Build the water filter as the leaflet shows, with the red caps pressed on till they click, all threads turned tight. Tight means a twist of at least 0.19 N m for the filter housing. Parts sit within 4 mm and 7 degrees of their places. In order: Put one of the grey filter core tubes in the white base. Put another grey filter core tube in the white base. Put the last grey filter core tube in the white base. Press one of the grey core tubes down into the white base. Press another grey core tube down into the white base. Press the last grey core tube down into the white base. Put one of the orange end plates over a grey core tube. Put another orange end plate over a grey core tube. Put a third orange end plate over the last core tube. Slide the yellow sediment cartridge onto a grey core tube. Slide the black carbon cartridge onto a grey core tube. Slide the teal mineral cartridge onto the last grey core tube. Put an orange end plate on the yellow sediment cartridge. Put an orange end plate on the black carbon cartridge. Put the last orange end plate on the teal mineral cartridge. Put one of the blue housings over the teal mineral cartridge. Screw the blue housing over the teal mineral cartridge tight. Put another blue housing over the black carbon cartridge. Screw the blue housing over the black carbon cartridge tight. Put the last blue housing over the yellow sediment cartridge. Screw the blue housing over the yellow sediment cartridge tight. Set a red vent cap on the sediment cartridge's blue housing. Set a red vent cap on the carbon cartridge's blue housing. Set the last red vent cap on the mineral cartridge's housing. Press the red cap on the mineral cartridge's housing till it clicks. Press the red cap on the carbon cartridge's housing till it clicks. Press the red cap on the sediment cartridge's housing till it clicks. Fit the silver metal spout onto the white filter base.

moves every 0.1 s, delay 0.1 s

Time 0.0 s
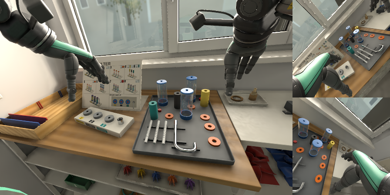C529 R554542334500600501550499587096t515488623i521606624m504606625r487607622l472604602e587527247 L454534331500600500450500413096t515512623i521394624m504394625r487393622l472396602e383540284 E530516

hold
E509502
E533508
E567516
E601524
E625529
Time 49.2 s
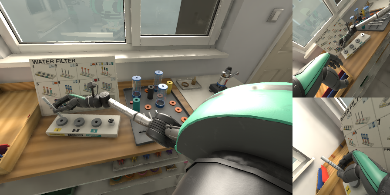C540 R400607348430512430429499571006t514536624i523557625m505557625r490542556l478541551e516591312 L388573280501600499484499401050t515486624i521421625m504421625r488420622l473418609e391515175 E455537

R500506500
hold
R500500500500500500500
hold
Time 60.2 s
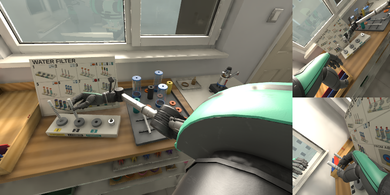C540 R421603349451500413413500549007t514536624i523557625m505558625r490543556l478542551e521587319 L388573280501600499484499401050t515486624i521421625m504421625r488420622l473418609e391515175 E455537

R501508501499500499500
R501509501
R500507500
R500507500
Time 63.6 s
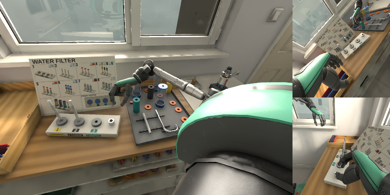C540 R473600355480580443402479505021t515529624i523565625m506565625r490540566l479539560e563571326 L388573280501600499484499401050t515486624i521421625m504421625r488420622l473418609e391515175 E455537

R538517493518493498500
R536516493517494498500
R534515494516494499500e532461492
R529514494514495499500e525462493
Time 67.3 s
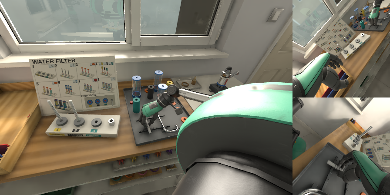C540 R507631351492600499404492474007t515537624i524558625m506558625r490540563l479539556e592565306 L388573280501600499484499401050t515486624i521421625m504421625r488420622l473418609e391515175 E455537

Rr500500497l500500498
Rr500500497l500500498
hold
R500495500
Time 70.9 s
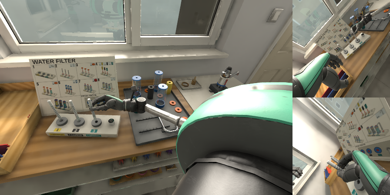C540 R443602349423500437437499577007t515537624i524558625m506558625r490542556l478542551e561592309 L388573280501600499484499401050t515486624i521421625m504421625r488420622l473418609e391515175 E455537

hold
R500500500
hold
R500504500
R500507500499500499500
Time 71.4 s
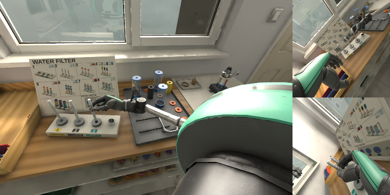C540 R443603349423500437437499577007t515537624i524558625m506558625r490542556l478542551e561593309 L388573280501600499484499401050t515486624i521421625m504421625r488420622l473418609e391515175 E455537

R500509500
R500508500
R500507500
R501506500
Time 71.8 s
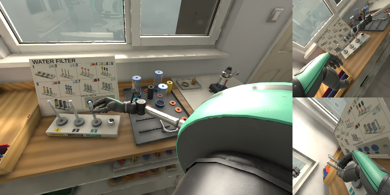C540 R443606349422500437437500578007t515537624i524558625m506558625r490542556l478542551e560594308 L388573280501600499484499401050t515486624i521421625m504421625r488420622l473418609e391515175 E455537

R501505499
hold
R500504500
hold
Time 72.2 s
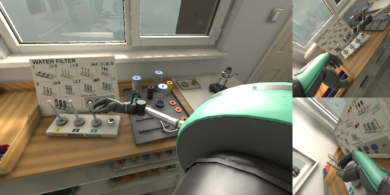C540 R443607349422500437437500578007t516537624i524558625m506558625r490542556l478542551e559594308 L388573280501600499484499401050t515486624i521421625m504421625r488420622l473418609e390515175 E455537

R500503500t500517494i498491497m500492497r500501499
R501502500t500506498i499497499m500497499r500501500
R501501500t500499500i500501500m500501500r500499500
R501499500t500499500i500501500r500499500
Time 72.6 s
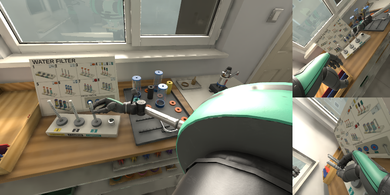C540 R443607349422500437437500578008t516536624i524559625m507559625r490543556l478542551e559594308 L388573280501600499484499401050t515486624i521421625m504421625r488420622l473418609e391515175 E455537

R501498500t500498500i500502500m500502500
Rt500498500i500502500m500502500
R502497502t500495500i500504500m500505500r500500502l500499501
R507492506t499495500m500504500r500499504l501498503
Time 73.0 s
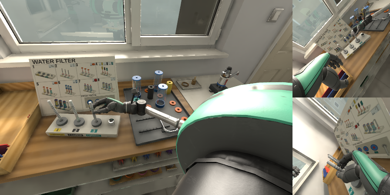C540 R443606349422500437437500578013t516533624i524561625m507561625r490542556l478541551e560594308 L388573280501600499484499401050t515486624i521421625m504421625r488420622l473418609e391515175 E455537

R512484510501499500500l500498505e507496502
R512477509507498498500i500501500r500499506
R508473506513498495500l500500502
R503468505517497493500r500500504l501500502
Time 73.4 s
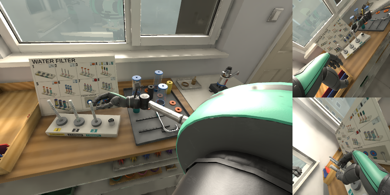C540 R447599352424506436436497576021t515529624i524564625m507565625r490540562l478539556e563591309 L388573280501600499484499401050t515486624i521421625m504421625r488420622l473418609e391515175 E455537

R499466504518497492500
R493466503519497492500r500500502l500500502
R488469502519497492500l500500502
R480475500519497492500
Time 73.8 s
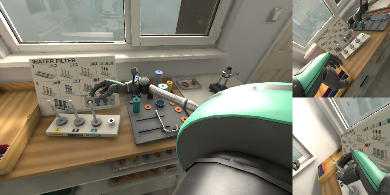C540 R446587354428531438432485571021t515529624i524564625m507565625r490540565l479539558e567581318 L388573280501600499484499401050t515486624i521421625m504421625r488420622l473418609e391515175 E455537

R474482498519497492500
R469489496519497492500
R468493495519497492500
R467495494519497492500
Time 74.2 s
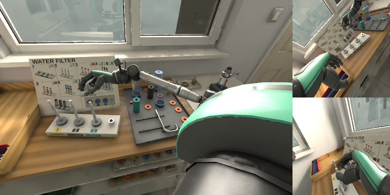C540 R436581353436554446426475562021t515529624i524564625m507565625r490540566l479539559e561573326 L388573280500600499484499401050t515486624i521421625m504421625r488420622l473418609e391515175 E455537

R468495494519498492500e472488514
R468495494519498492500
R468496494519498492500
R467496493519497492500
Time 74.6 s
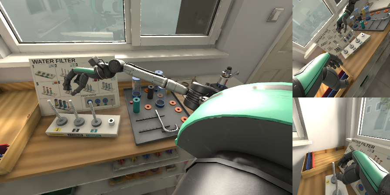C540 R422580351445574461421468552021t515529624i524564625m507565625r490540566l479539559e549569332 L388573280500600499484499401050t515486624i521421625m504421625r488420622l473418609e391515175 E455537

R467496493519497492500
R467496493519497492500
R468498493519497492500
R469501493519497492500
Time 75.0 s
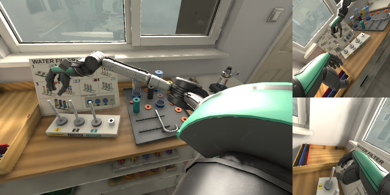C540 R409579349456588480415466539021t515529624i524564625m507565625r490540566l479539559e535566334 L388573280500600499484499401050t515486624i521421625m504421625r488420622l473418609e391515175 E455537

R471505494518498493500
R480509495514499495500
R490512497509499496500
hold
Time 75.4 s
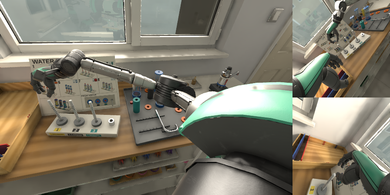C540 R399582348465594499411466529021t515529624i524564625m507565625r490540566l479539559e522564333 L388573280501600499484499401050t515486624i521421625m504421625r488420622l473418609e391515175 E455537

R500503500
hold
hold
Ri500501500
Rt515505500i501513501m500505502r500500501
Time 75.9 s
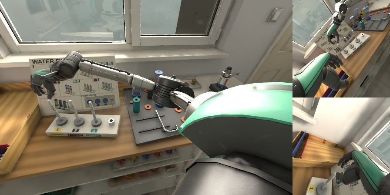C540 R399584348466594501410467528021t515529624i524564625m507565625r490540566l479539559e520564333 L388573280501600499484499401050t515486624i521421625m504421625r488420622l473418609e391515175 E455537

Rt538522492i503537498m500528505r499500517l501498505
Rt548541477i503560486m499561496r496527548l497507529
Rt535554462i501559475m498572481r493579546l487542544
Rt503556456i500538476m498557472r493597515l478576524
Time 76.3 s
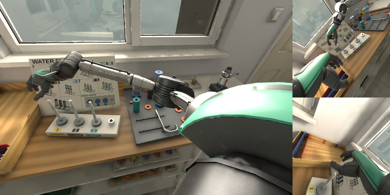C540 R399584348466594501410467528040t561557611i527614619m506610628r488551604l480541579e520564333 L388573280501600499484499401050t515486624i521421625m504421625r488420622l473418609e391515175 E455537

Rt489537470i500519484r496575483l484574496
Rt491516486i500504496m499507494r500523488l494538487
Rt496501501i497494506m499492507r500504497l500512490
Rt498486510i491463525m499454522r501475514l501496503
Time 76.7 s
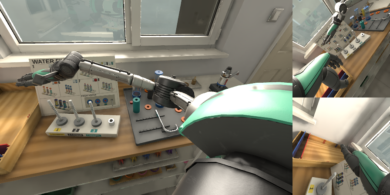C540 R399584348466594501410467528029t559602574i527640601m505651605r483637605l459617591e520564333 L388573280501600499484499401050t515486624i521421625m504421625r488420622l473418609e391515175 E455537

Rt490471514i491432527m500411505r504433510l506465514
Rt478459508i495421515m502408466r507409476l515429499
Rt470457496i498448503m502444450r506433450l516431468
Rt476470494i501472496m502483463r503472456l505459460
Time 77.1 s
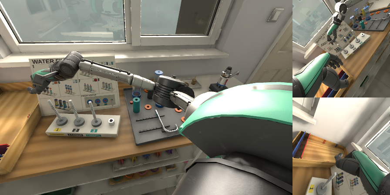C540 R399584348466594501410467528000t542569588i517565628m505550598r488551601l473562599e520564333 L388573280501600499484499401050t515486624i521421625m504421625r488420622l473418609e391515175 E455537

Rt486483494i500490498r501496481l504490474
Rt494493499i500494498r500499494l504499493
R500501500t498498499i500498499r500501496l502500495
R503508499501500501500t499499499i500499500l501501496
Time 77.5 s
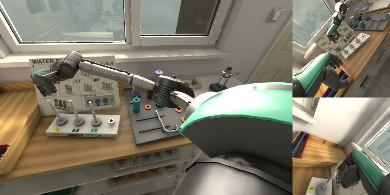C540 R399584348466594501410467528000t523544581i517548624m506544575r490539568l477538564e520564333 L388573280501600499484499401050t515486624i521421625m504421625r488420622l473418609e391515175 E455537

R506514498t499500499i500502501
R505511498i500501500
R502504499t499500500
hold
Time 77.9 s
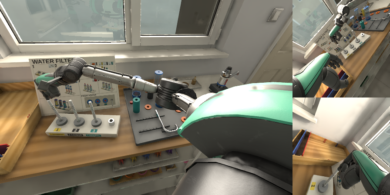C540 R400588347465594502410466528000t522544580i518547624m506544574r490541566l477539560e523566332 L388573280501600499484499401050t515486624i521421625m504421625r488420622l473418609e391515175 E455537

hold
R498502501i500502501
R497505503
R499507503500499500500
